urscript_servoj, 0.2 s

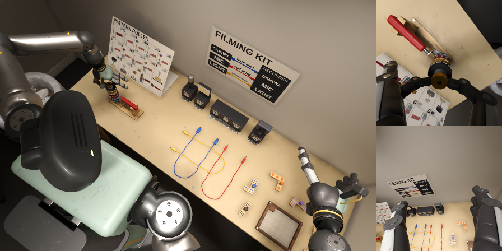R joints 87 133 -58 128 -42 20 -154, 399 -535 601, 92 9 -39, 2 -98 -20, 126, tips 0 -75 145, 23 74 147, 0 74 147, -23 74 147. L joints 93 70 -112 107 -69 -4 72, 454 399 168, 3 -4 -100, -59 81 -4, 24, tips 0 22 128, 23 -87 141, 0 -20 130, -23 -87 141. Torso joints 859. Base. Camera 64 -264 1217, 36 17 -92, 52 -86 4
servoj([1.5270, 2.3151, -1.0169, 2.2357, -0.7246, 0.3442, -2.6956]) # right
rq_move(0) # right
set_thumb([0.000, -0.075, 0.145]) # right
set_index([0.023, 0.074, 0.147]) # right
set_middle([0.000, 0.074, 0.147]) # right
set_ring([-0.023, 0.074, 0.147]) # right
servoj([1.6298, 1.2174, -1.9580, 1.8676, -1.2030, -0.0632, 1.2585]) # left
rq_move(206) # left
set_thumb([0.000, 0.022, 0.128]) # left
set_index([0.023, -0.087, 0.141]) # left
set_middle([0.000, -0.020, 0.130]) # left
set_ring([-0.023, -0.087, 0.141]) # left
set_torso([0.859])
set_base([0.000, 0.000, 0.0000])

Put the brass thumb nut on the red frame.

servoj([1.6346, 1.2040, -1.9666, 1.8506, -1.2095, -0.0373, 0.7692]) # left
rq_move(236) # left
set_thumb([0.000, 0.017, 0.126]) # left
set_middle([0.000, -0.011, 0.126]) # left
set_base([0.000, 0.000, -0.0003])
